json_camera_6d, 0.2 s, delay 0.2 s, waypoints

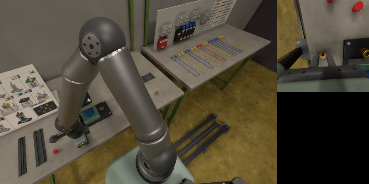R -279 257 642, 0 63 78, -54 -66 53, 24. Base. Camera 679, 0 -63 -78
{"arm": {"position": [-0.279, 0.257, 0.642], "rotation": [-0.843, 0.417, -0.339, -0.538, -0.659, 0.526], "gripper": 0.024}, "base": [0.000, 0.000, 0.000]}

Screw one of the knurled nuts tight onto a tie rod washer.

{"arm": {"position": [-0.279, 0.253, 0.637], "rotation": [-0.847, 0.415, -0.333, -0.531, -0.661, 0.530], "gripper": 0.000}, "base": [0.000, -0.001, 0.000]}
